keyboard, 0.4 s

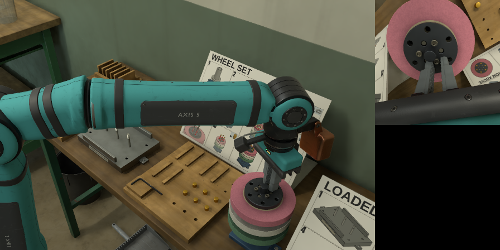R 192 636 583, 0 100 0, -42 0 91, 13. Base. Camera 1644, 0 62 78, 100 0 0

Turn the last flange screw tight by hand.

> a4 w2 q44
